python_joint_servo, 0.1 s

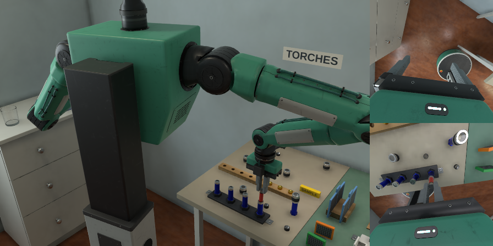R joints 1 80 -58 138 37 -64 80, 230 -347 911, 0 1 -100, -24 -97 -1, 13. L joints 2 44 5 109 47 -110 10, 453 478 993, 0 0 -100, 0 -100 0, 110. Torso joints 817. Base. Camera -763 -580 1661, 79 42 -44, 45 -89 -4
right.servo_j([0.019, 1.403, -1.004, 2.400, 0.650, -1.116, 1.392])
right.gripper.move(0.013)
left.servo_j([0.041, 0.760, 0.092, 1.911, 0.812, -1.918, 0.179])
left.gripper.move(0.110)
torso.move(0.817)
base.move(0.000, 0.000, 0.000)

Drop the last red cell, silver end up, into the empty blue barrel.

right.servo_j([0.015, 1.392, -1.008, 2.387, 0.640, -1.113, 1.390])
right.gripper.move(0.009)
